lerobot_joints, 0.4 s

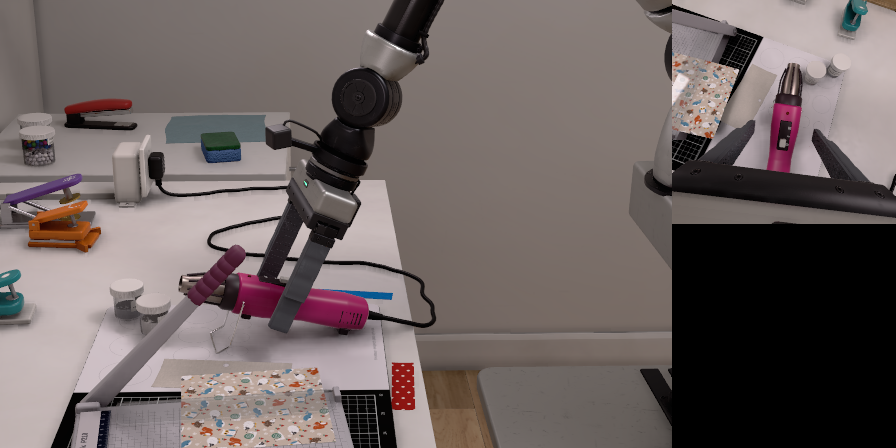R joints -5 37 2 116 29 2 -34, 567 76 56, 42 9 -90, 21 -98 0, 105. Torso joints 151. Camera 514 1320 628, -2 -93 -36, -100 2 0
{"j1.pos": -5.0, "j2.pos": 36.9, "j3.pos": 2.2, "j4.pos": 116.3, "j5.pos": 28.5, "j6.pos": 1.8, "j7.pos": -34.0, "grip.pos": 82, "t1.pos": 150.8}

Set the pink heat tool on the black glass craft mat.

{"j1.pos": -23.1, "j2.pos": 29.3, "j3.pos": -19.6, "j4.pos": 111.3, "j5.pos": 24.8, "j6.pos": 26.2, "j7.pos": -25.9, "grip.pos": 82, "t1.pos": 150.1}
